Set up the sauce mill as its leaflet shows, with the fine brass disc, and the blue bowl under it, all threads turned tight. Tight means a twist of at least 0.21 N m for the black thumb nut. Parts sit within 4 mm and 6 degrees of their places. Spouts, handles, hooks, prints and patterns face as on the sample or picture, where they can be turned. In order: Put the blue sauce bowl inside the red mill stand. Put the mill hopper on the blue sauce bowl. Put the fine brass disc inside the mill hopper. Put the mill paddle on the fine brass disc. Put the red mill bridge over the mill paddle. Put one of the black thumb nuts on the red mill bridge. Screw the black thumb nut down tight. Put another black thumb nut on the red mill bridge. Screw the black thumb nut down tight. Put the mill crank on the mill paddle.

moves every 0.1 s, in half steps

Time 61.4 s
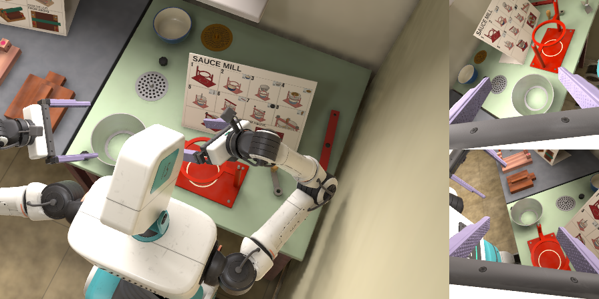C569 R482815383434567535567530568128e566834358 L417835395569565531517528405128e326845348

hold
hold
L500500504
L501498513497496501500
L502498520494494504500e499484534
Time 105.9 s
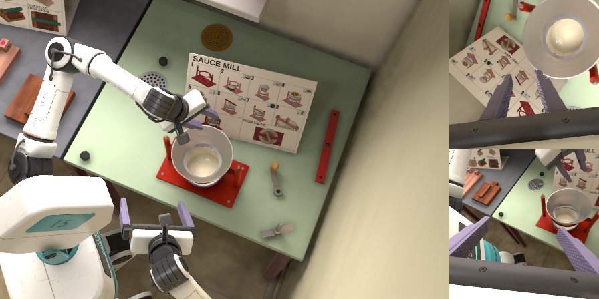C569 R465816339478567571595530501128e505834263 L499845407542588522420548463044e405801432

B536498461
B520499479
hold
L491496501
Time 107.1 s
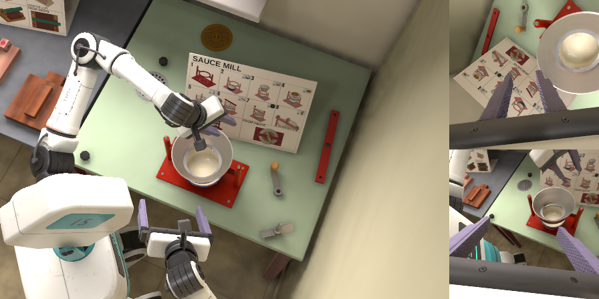C569 R473816338482567572595530496128e510834258 L505845402544587521421549462044e421801436

L414498494491476492500
L403506504489472491500
L398516520488470493500
L405524536488470493500e413536531
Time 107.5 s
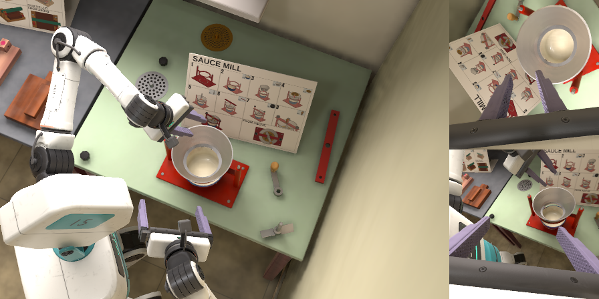C569 R473815338482567572595530496128e510834258 L485847405546586523435550443044e406805442

L412530550489470491500
L422536562489470491500
L432542573488470493500
L444544581488470493500
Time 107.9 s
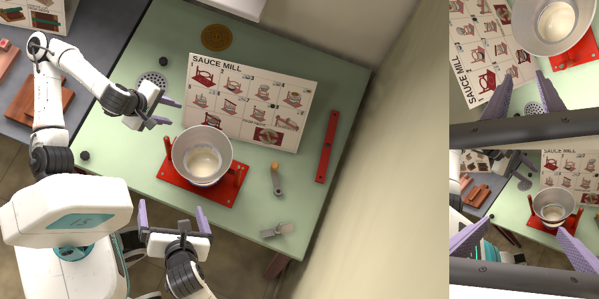C569 R473815338482567572595530496128e510834258 L469855419547585525453548426044e385819448

L453546585489470491500
L464548589489470491500
L473548590489470491500
L480548594489472489500
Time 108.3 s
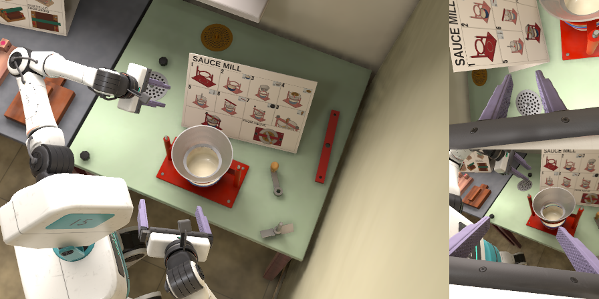C569 R473815338482567572595530496128e510834258 L462865438547584528475543413044e367837446

L486548594489472489500e447556476
L494548595489472489500
L503546597490472487500
L507546596490470487500
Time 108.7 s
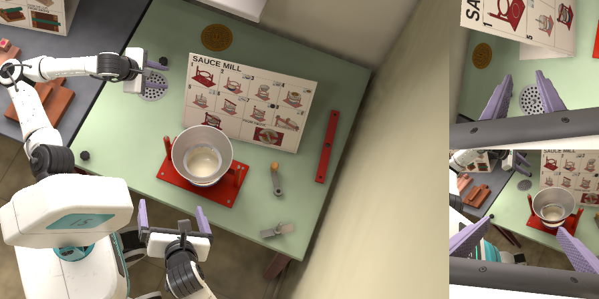C569 R473815338482567572595530496128e510834258 L461876459548582531497536407044e358846441

L512546596488470486500
L521546594488472488500
L528544594488474486500
L536540594488474486500
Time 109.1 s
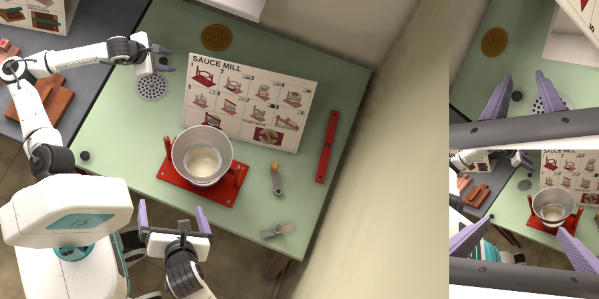C569 R473816338482567572595530496128e510834258 L465886480549581533520526406044e359844442

L542538590488472486500
L550536586489472485500
L558534583489472485500
L566530580489472485500
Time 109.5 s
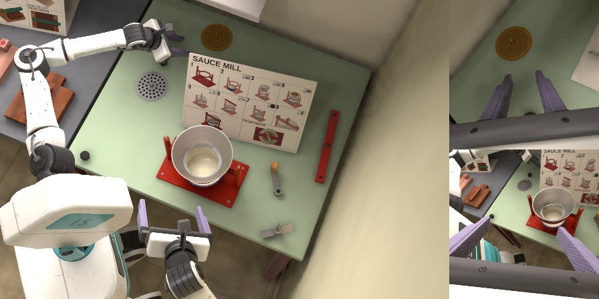C569 R473815338482567572595530496128e510834258 L476894499550579536541515410044e370837447

L575526573489474485500
L579520564489474485500
L578516552490476487500
L563510535491482490500
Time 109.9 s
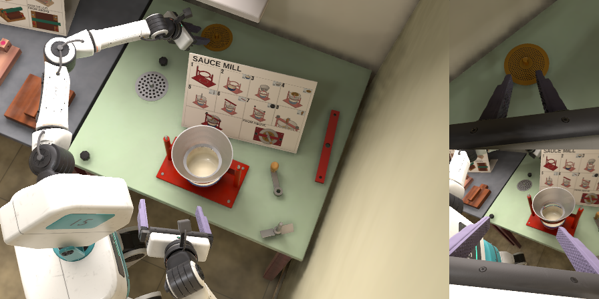C569 R473816338482567572595530496128e510834258 L491899512550577538558503418044e391831450

L545506521495490491500
L527502509498496495500
hold
hold
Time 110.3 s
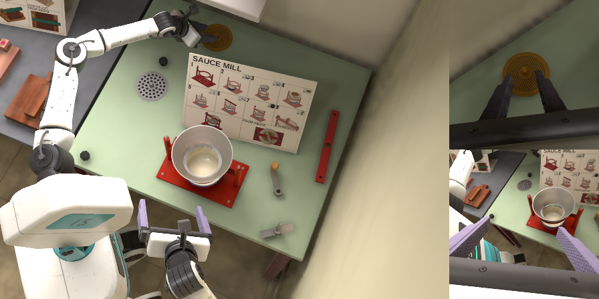C569 R473815338482567572595530496128e510834258 L495900514551577538560500420044e398831450

hold
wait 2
L500498500
L498498499
hold
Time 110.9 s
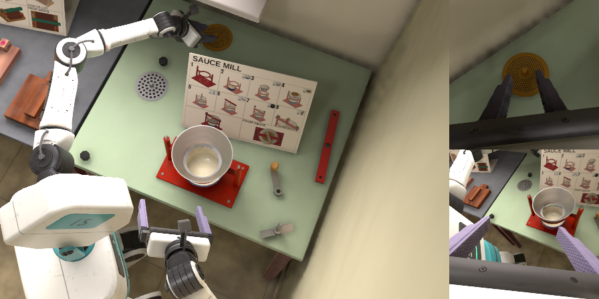C569 R473816338482567572595530496128e510834258 L495900514551577538560500420044e398831450

hold
hold
L510516507
L521530513500498500500
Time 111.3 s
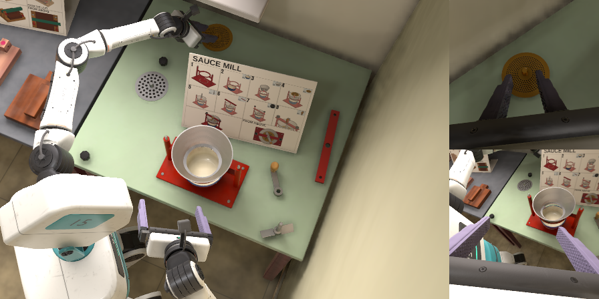C569 R473815338482567572595530496128e510834258 L496902515551577538560500420044e399832450

L524536515
L522532514
L516528513502500501500
L514520513
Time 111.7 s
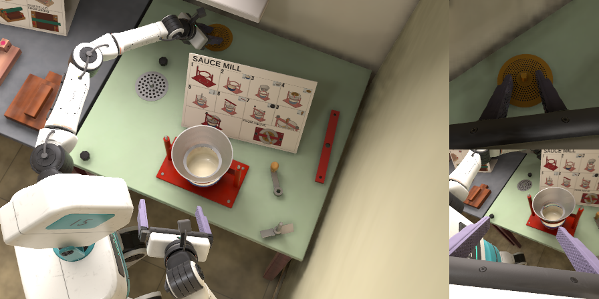C569 R473815338482567572595530496128e510834258 L501909518551577539561500420044e408835449

L508510506
hold
L500500500
hold
L500500500500500500460
L500500500500500500460
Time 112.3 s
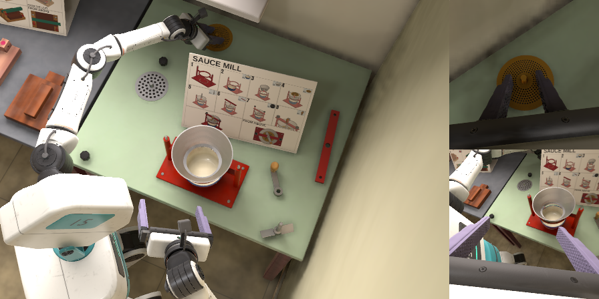C569 R473816338482567572595530496128e510834258 L502909518551577539561500420044e410836448

L500500500500500500460
hold
L500500500500500500469
hold
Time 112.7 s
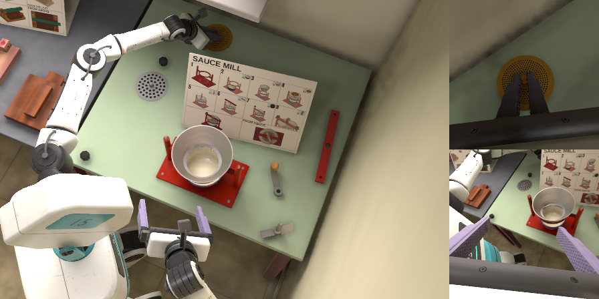C569 R473816338482567572595530496128e510834258 L502909518551577539561500420013e410836448

hold
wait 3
L496480498
L491460492
L474456474498504499500
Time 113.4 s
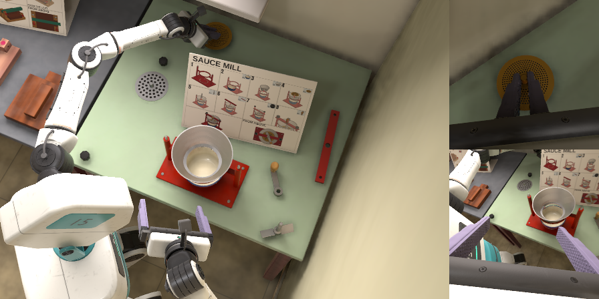C569 R473816338482567572595530496128e510834258 L500904517551577539560501420013e407834449

L453470456497508501500
L435478442495510502500
L425478431495512502500
L419472429495514502500
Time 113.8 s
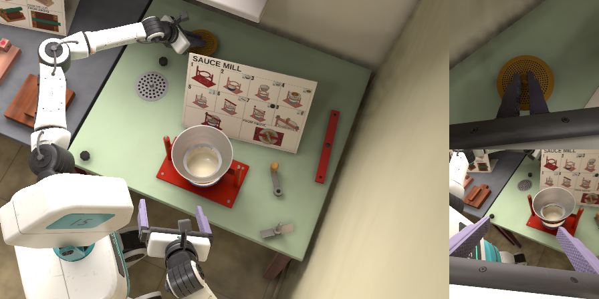C569 R473816338482567572595530496128e510834258 L485899504553578533554499416013e387832450

L418464431497514503500
L422456432497516503500
L427448432497516503500
L432440434497516503500
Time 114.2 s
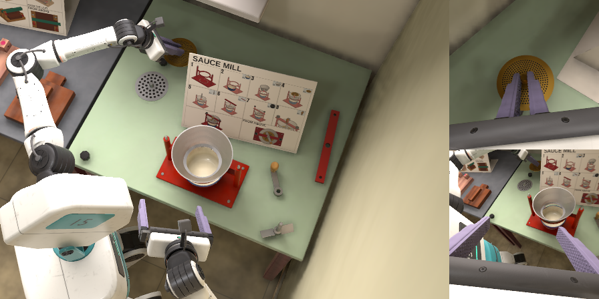C569 R473816338482567572595530496128e510834258 L469889490554580526545499411013e365839445

L438434435498516504500e444532472
L447428434498518504500e460532477
L456424434498518504500
L466420431499516502500
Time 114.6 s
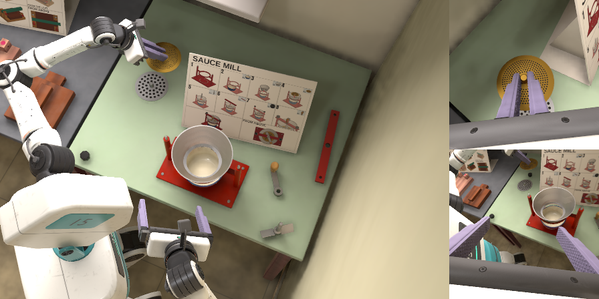C569 R473815338482567572595530496128e510834258 L458873476555581519534499406013e355845440

L477418427499516502500
L491418423501516503500
L503420421501514503500
L515424417502512501500
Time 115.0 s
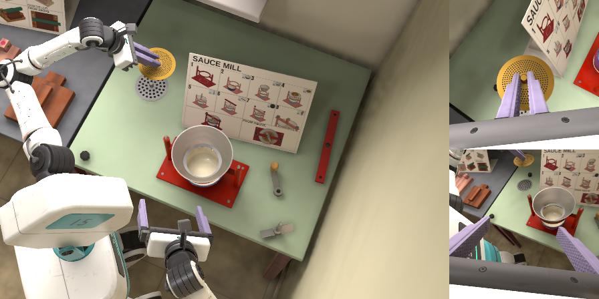C569 R473816338482567572595530496128e510834258 L456856460556582515525501403013e356844440

L525430415500510500500
L536440411500506500500
L543452409503504499500
L548464407
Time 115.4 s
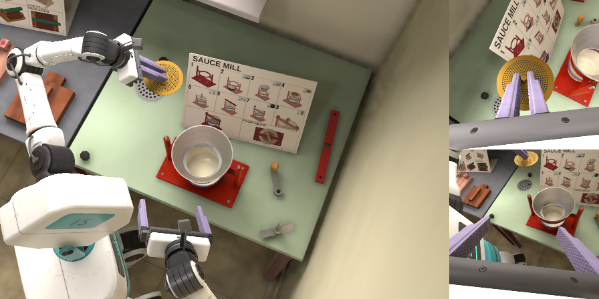C569 R473816338482567572595530496128e510834258 L464844440556581514521502402013e366836445

L552474409501498498500
L556490409501494498500
L558504409502492496500e570444508
L556520413500488496500e574442501
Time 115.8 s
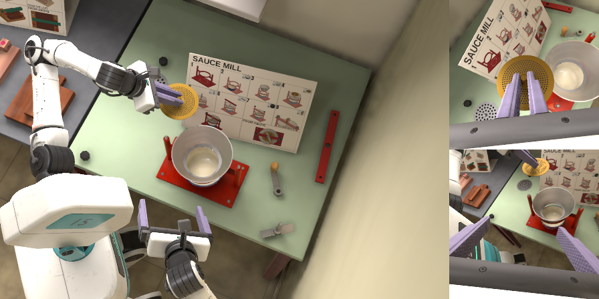C569 R473816338482567572595530496128e510834258 L476844421557580518526504404013e382824448

L552530418500484496500e581448497
L549548421500482496500e591452491
L545560425500478494500
L537570433500476494500
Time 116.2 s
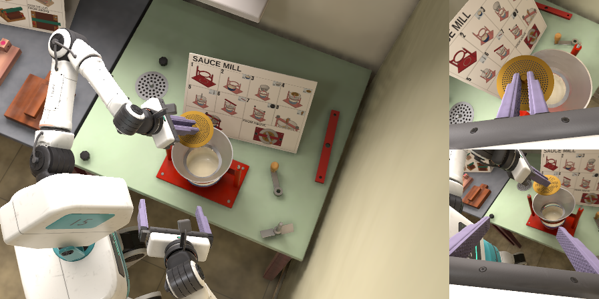C569 R473815338482567572595530496128e510834258 L486855404556578528541503409013e402813446

L530578439498474495500
L522582448498474495500
L515580459498474495500
L509562469497480497500e572504468
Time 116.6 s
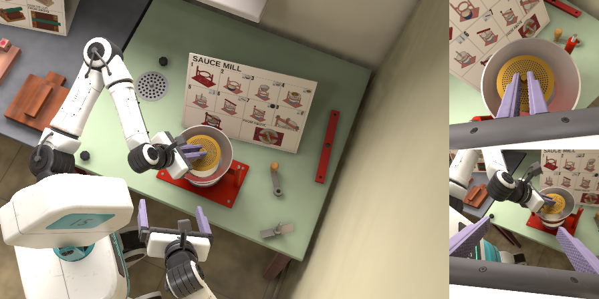C569 R473816338482567572595530496128e510834258 L491872393552577537557501418013e426811439

L505542483499486497500
L501520492
hold
hold
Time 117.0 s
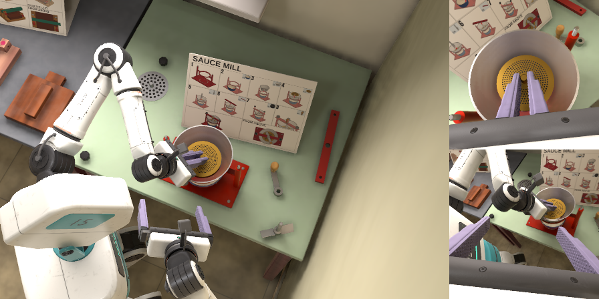C569 R473815338482567572595530496128e510834258 L491876392551576539561500420013e432812435

hold
L499508502
L500520504
L499526502
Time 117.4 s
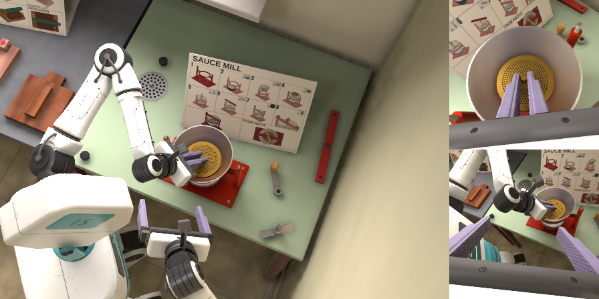C569 R473816338482567572595530496128e510834258 L491879392551576539561500420013e432813435

L500524500
L500522500
L500520500
hold
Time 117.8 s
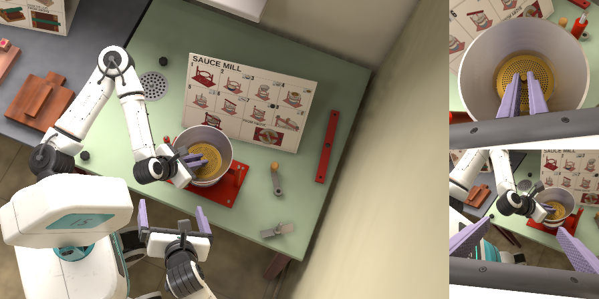C569 R473815338482567572595530496128e510834258 L491884392551576539561500420013e434816436

hold
L500502500497500501531
hold
hold
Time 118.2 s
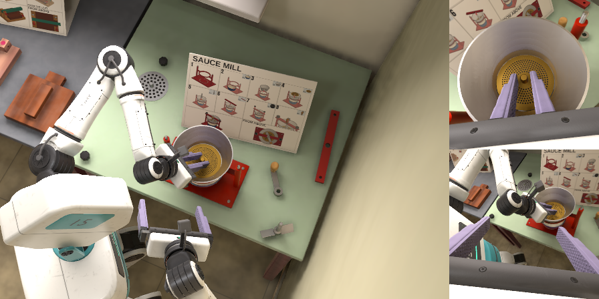C569 R473816338482567572595530496128e510834258 L491884392551577539561500420035e433816436

L500502500500500500500
hold
hold
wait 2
L489482491
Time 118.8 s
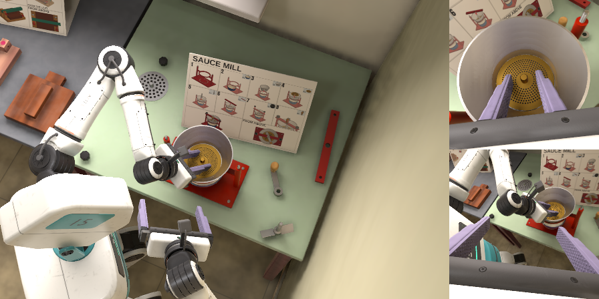C569 R473816338482567572595530496128e510834258 L491884392551577539561500420044e434816436

L478464484
L480448481501504503500e492462492
L488440482501510509500
L503428482501518513500
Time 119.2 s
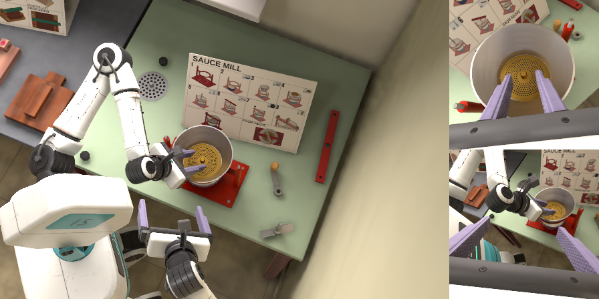C569 R473815338482567572595530496128e510834258 L487874388551578537558502418044e432810434

L522420479499526517500
L544422469500530520500
L559432458500532520500
L575452447499534519500
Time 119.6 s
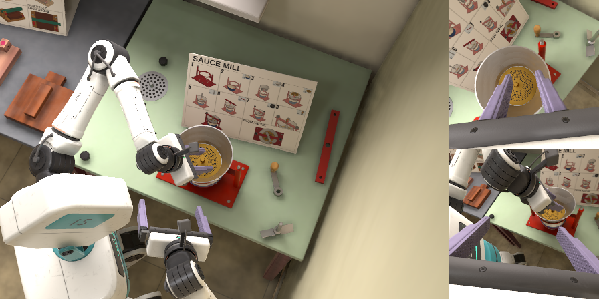C569 R473816338482567572595530496128e510834258 L495857381546585527538509408044e432803431

L583472442499534517500
L588494440498534514500e559498449
L588508440498534514500
L588520440497536512500
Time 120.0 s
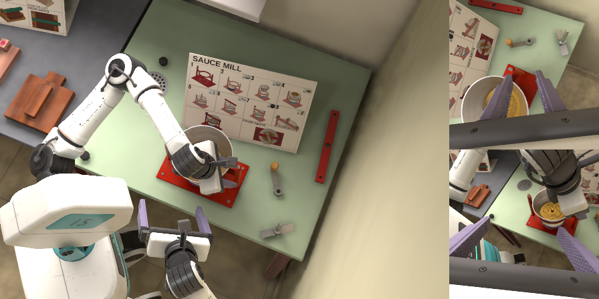C569 R473816338482567572595530496128e510834258 L514854368539591515513511401044e445803420

L588532440495536511500
L585544443495536511500
L580552445496536509500
L576562449497536507500
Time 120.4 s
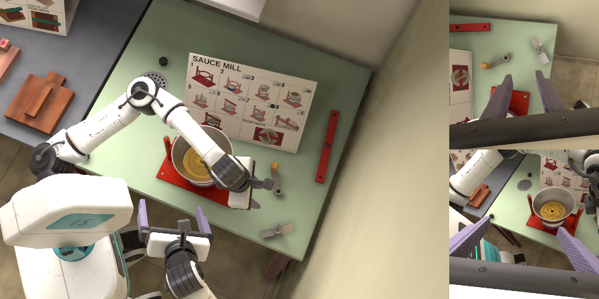C569 R473816338482567572595530496128e510834258 L532862355532595502485507401044e458810407

L570570453495536507500
L556578461493536506500
L541580470494532504500
L525564482497524503500
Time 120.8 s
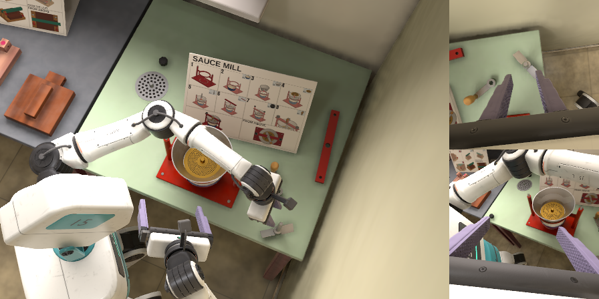C569 R473816338482567572595530496128e510834258 L544878346526596490460501408044e465821396

L513544490497516501500
L506522496
hold
hold
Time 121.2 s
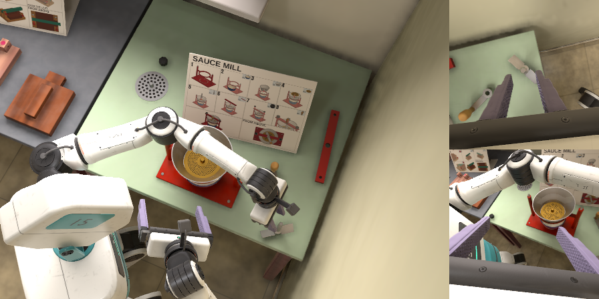C569 R473815338482567572595530496128e510834258 L546884345524596487453500412044e466825395

hold
hold
L503518499
L508536497
L511548494
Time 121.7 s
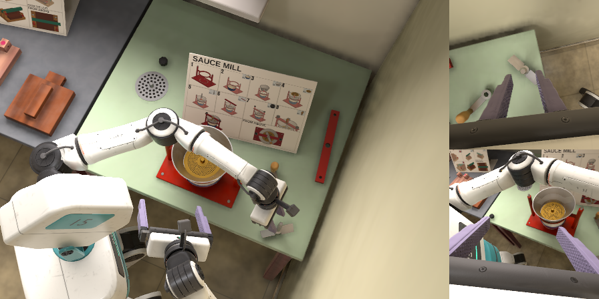C569 R473816338482567572595530496128e510834258 L546888345524596487453500412044e467827394

L513552495
L511548494
L509538495
L508530497
